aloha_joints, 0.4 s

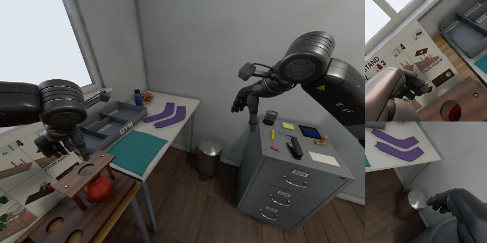R joints 97 57 -55 111 -105 101 -133, 473 -267 1115, 0 0 -100, 100 0 0, 96, tips 15 -12 123, 21 106 124, 4 106 125, -13 107 122, -28 104 102. L joints -37 141 52 114 89 -92 121, 461 260 1037, 1 0 -100, -51 -86 0, 64, tips 15 -8 124, 21 -86 126, 4 -88 125, -12 -88 121, -28 -94 107. Torso joints 242. Base. Camera 126 -14 1350, 82 -13 -55, -14 -99 1
[-0.650, 2.460, 0.900, 1.988, 1.552, -1.608, 2.116, 0.66, 0.015, -0.008, 0.124, 0.021, -0.086, 0.126, 0.004, -0.088, 0.125, -0.012, -0.088, 0.121, -0.028, -0.094, 0.107, 1.697, 0.991, -0.956, 1.943, -1.835, 1.765, -2.314, 1.00, 0.015, -0.012, 0.123, 0.021, 0.106, 0.124, 0.004, 0.106, 0.125, -0.013, 0.107, 0.122, -0.028, 0.104, 0.102, 0.242, 0.000, 0.000, 0.000]

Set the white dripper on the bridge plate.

[-0.658, 2.454, 0.918, 1.986, 1.551, -1.625, 2.111, 0.40, 0.015, -0.019, 0.124, 0.021, -0.074, 0.126, 0.004, -0.076, 0.125, -0.012, -0.076, 0.121, -0.028, -0.074, 0.109, 1.699, 0.990, -0.956, 1.943, -1.834, 1.767, -2.314, 1.00, 0.015, -0.012, 0.123, 0.021, 0.106, 0.124, 0.004, 0.106, 0.125, -0.013, 0.107, 0.122, -0.028, 0.104, 0.102, 0.242, 0.000, 0.000, 0.000]
